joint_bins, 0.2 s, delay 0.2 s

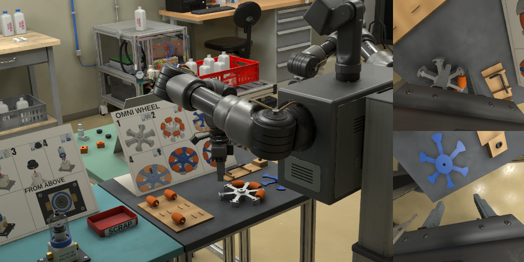R joints 109 37 -113 131 -72 4 -68, 410 -243 952, 0 0 -100, 94 -34 0, 70. L joints 101 5 -113 95 -67 8 43, 501 51 904, 0 0 -100, 68 -74 0, 37. Torso joints 732. Base. Camera -805 1187 1697, 73 -58 -34, -64 -77 -5

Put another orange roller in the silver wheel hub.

128 128 128 128 128 128 128 162 131 139 120 126 133 131 85 96 128 128 128 128
